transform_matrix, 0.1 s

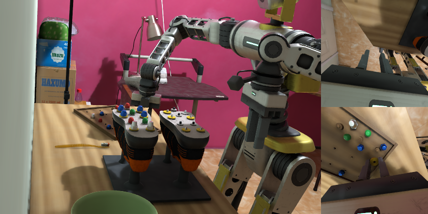R 299 -363 824, 0 0 -100, -86 50 0, 23. L 330 359 1047, 0 0 -100, -14 -99 0, 30. Base. Camera 892 1043 1350, -41 -87 -28, -91 39 12
right matrix: -0.503 -0.864 0.002 0.299 -0.864 0.503 -0.003 -0.363 0.001 -0.003 -1.000 0.824; gripper: 0.023
left matrix: 0.990 -0.141 0.001 0.330 -0.141 -0.990 -0.003 0.359 0.001 0.003 -1.000 1.047; gripper: 0.030
base: 0.000 0.000 0.000

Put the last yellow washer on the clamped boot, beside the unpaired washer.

right matrix: -0.304 -0.953 0.003 0.297 -0.953 0.304 -0.002 -0.339 0.001 -0.003 -1.000 0.867; gripper: 0.021
